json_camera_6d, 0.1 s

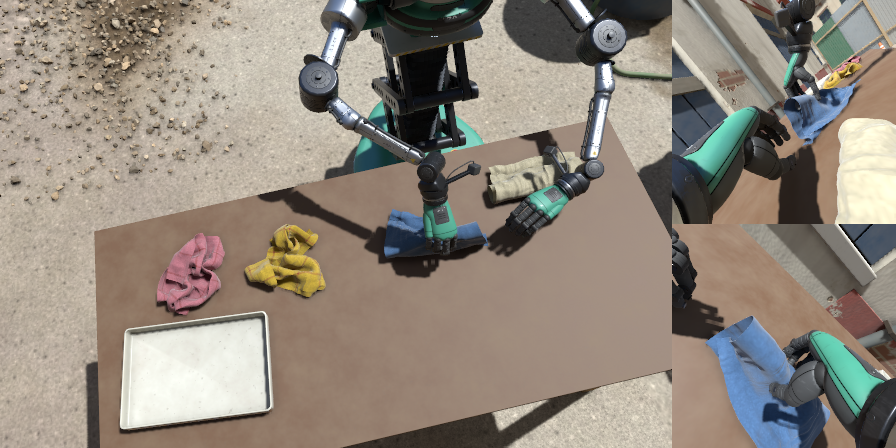R 270 37 1389, 6 41 91, 24 88 -41, 34, tips 17 21 125, 21 72 126, 4 69 126, -12 59 120, -28 62 109. L 458 -1 1404, -50 66 56, 66 -12 74, 24, tips 15 -27 124, 21 -67 125, 4 -66 126, -13 -67 122, -27 -69 109. Base. Camera 2154, -7 -42 -91
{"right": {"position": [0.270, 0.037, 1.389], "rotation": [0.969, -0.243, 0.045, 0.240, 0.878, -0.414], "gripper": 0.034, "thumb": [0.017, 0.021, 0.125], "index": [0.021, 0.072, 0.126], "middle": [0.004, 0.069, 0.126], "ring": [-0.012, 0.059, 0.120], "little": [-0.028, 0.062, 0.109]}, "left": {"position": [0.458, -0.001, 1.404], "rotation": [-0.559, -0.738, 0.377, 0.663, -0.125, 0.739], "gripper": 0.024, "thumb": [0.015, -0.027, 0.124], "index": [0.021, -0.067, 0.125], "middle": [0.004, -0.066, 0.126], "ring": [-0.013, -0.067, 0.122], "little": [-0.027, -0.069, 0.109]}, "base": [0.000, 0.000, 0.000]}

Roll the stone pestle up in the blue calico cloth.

{"right": {"position": [0.273, 0.050, 1.391], "rotation": [0.969, -0.245, 0.041, 0.239, 0.876, -0.420], "gripper": 0.020, "thumb": [0.018, 0.054, 0.114], "index": [0.020, 0.052, 0.120], "middle": [0.004, 0.058, 0.122], "ring": [-0.012, 0.058, 0.120], "little": [-0.028, 0.062, 0.109]}, "left": {"position": [0.458, -0.001, 1.404], "rotation": [-0.559, -0.738, 0.377, 0.662, -0.124, 0.739], "gripper": 0.024, "thumb": [0.015, -0.027, 0.124], "index": [0.021, -0.067, 0.125], "middle": [0.004, -0.066, 0.126], "ring": [-0.013, -0.066, 0.122], "little": [-0.027, -0.069, 0.110]}, "base": [0.000, 0.000, 0.000]}
